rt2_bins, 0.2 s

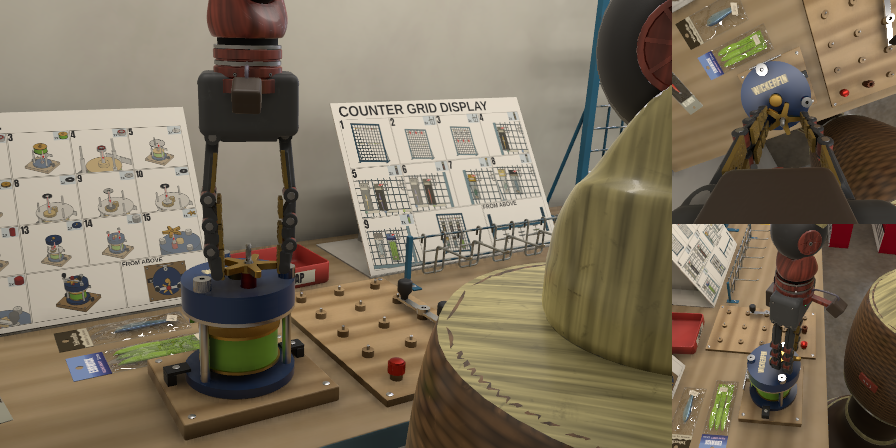R 404 -98 166, 0 0 -100, -86 -51 0, 52. Camera 84 472 385, 36 -89 -28, -93 -38 2

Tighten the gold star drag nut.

0 128 129 128 128 128 49 170
